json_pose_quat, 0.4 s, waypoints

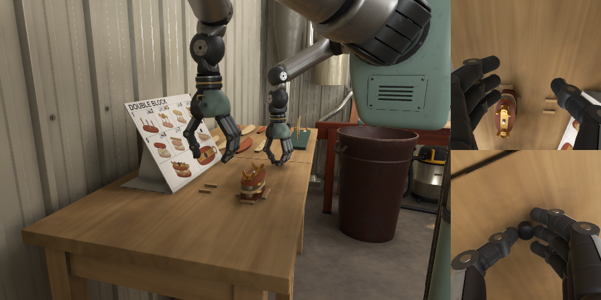R 454 -280 25, -4 1 -100, -100 2 4, 16, tips 0 -17 144, 23 14 146, 0 16 147, -23 12 146. L 409 221 172, -3 -1 -100, 97 23 -3, 60, tips 0 39 145, 23 -38 147, 0 -38 146, -23 -38 147. Base. Camera -8 820 361, 52 -82 -24, -85 -53 0
{"right": {"position": [0.454, -0.280, 0.025], "rotation": [0.012, 0.700, -0.714, -0.017], "gripper": 0.016, "thumb": [0.000, -0.017, 0.144], "index": [0.023, 0.014, 0.146], "middle": [0.000, 0.016, 0.147], "ring": [-0.023, 0.012, 0.146]}, "left": {"position": [0.409, 0.221, 0.172], "rotation": [0.009, -0.622, -0.783, 0.013], "gripper": 0.060, "thumb": [0.000, 0.039, 0.145], "index": [0.023, -0.038, 0.147], "middle": [0.000, -0.038, 0.146], "ring": [-0.023, -0.038, 0.147]}, "base": [0.000, 0.000, 0.000]}

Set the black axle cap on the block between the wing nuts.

{"right": {"position": [0.424, -0.220, 0.067], "gripper": 0.001, "thumb": [0.000, -0.015, 0.144], "index": [0.023, 0.014, 0.147], "middle": [0.000, 0.011, 0.146]}, "left": {"position": [0.408, 0.221, 0.172], "rotation": [0.010, -0.623, -0.782, 0.012], "index": [0.023, -0.039, 0.147]}}
